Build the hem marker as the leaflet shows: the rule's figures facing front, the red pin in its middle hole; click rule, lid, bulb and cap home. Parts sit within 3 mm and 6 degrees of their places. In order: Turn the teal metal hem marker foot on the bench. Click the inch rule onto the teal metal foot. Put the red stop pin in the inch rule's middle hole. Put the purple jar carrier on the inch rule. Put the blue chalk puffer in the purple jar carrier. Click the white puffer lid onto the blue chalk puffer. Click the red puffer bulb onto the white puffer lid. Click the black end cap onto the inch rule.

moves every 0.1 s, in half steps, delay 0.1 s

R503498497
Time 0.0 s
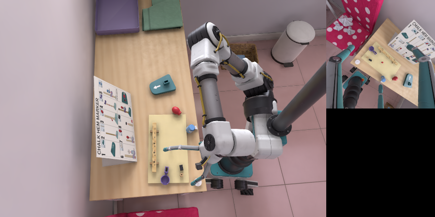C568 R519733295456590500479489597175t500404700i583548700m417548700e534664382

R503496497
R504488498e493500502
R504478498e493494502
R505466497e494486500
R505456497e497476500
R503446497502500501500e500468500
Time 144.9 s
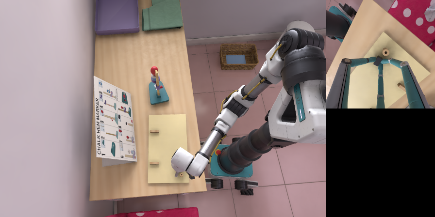C568 R515822298500600500401500484006t500480697i503502699m497502699e581753360

hold
hold
R498472499e490498505
R495446503499496502500
R486432509498486506500
R480436517495472512500
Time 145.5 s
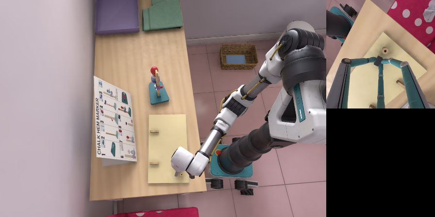C568 R514817298499600500402499482006t500480697i503502699m497502699e580753361

R472442526495462517500
R466444529494458522500
R464444532496456523500
R461444532496456523500
R461444532499456523500
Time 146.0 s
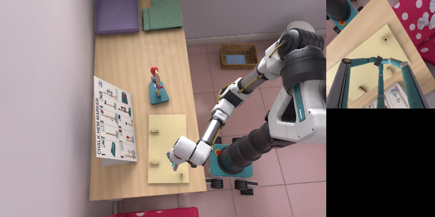C568 R507805304487599494411486457006t500480697i503502699m497502699e577753371

R461444532500456524500
R462444534502456525500
R461444535502458525500
R463446536503458527500
R463446536503458527500
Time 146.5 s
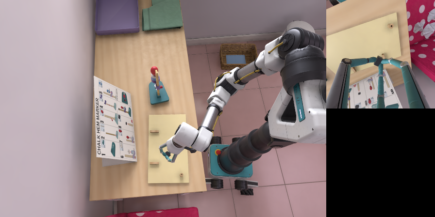C568 R497793311472595488433472432006t500480697i503502699m497502699e573751386

R466448539506458527500
R465450543507460528500
R468452546509460529500
R466454548510460528500
R468454552513460525500
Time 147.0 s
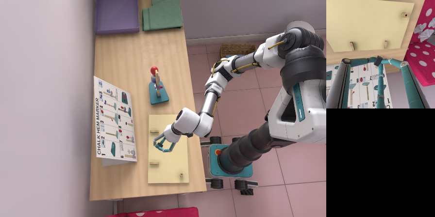C568 R489782320457589482462465414006t500480697i503502699m497502699e569745402

R467454553520460520500
R467454556525462517500
R465454557529462512500
R467456562530462511500
R467458564532462509500
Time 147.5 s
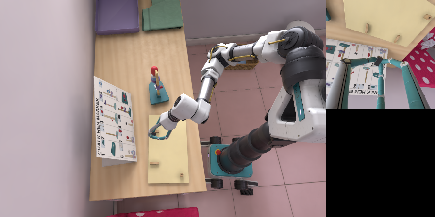C568 R481773332451585483493476403006t500480697i503502699m497502699e565736416

R469460569533462508500
R470460570533462508500
R472462571532462506500
R473464573532464506500
R478464574533464505500
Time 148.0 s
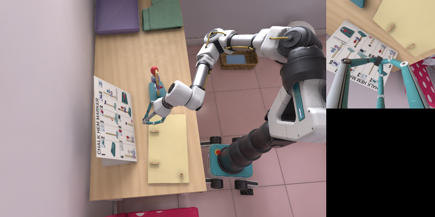C568 R474765347450586489521500402006t500480697i503502699m497502699e559724428

R481466574533462505500
R486468570533462505500
R489468567533462505500
R494468564534462503500
R497470564533462502500
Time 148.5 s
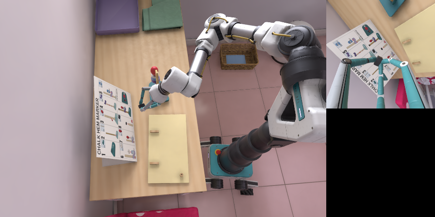C568 R470759362448585496546523414006t500480697i503502699m497502699e559712438

R501472562531462495500
R502472561526462488500
R508474558523462480500
R508474555520462477500
R512474553518460476500
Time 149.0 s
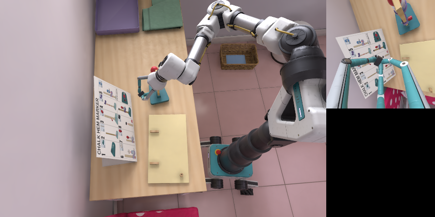C568 R471754376454589500569535436006t500480697i503502699m497502699e560701447

R516474551517458475500
R520476550515458476500
R524478548514458475500
R528480546513458477500
R530478545511458475500
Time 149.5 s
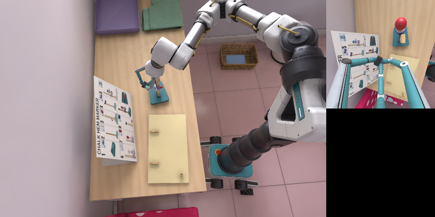C568 R475750387470595499589528464006t500480697i503502699m497502699e561691452

R531480543510456477500
R531480543508456475500
R533482545507456477500
R533482545506456476500
R533482545504456477500
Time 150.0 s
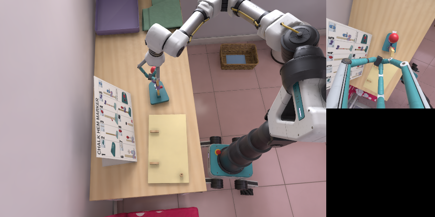C568 R482747397487599499599513496006t500480697i503503699m497502699e562684455

R530482542501458477500
R526484534502464480500
R522486527500472484500e503482505
R515490516501482490500
hold
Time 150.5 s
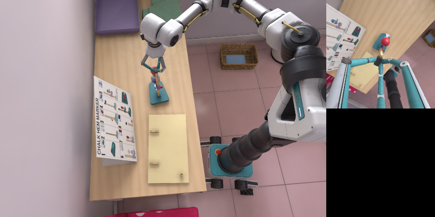C568 R489744405501600499597499522006t500480697i503503699m497502699e564680456

hold
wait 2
R501498496500500500500
hold
R501502498497500497500
R499510502494500495500
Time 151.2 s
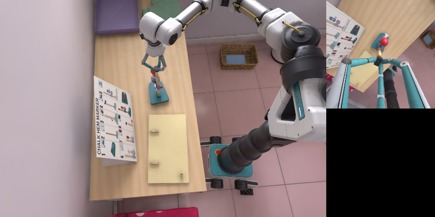C568 R489744406503600499597497525006t500480697i503503699m497502699e564679457

R497518503492502493500
R499522502494502495500
R500522500
R501522498
R503518497
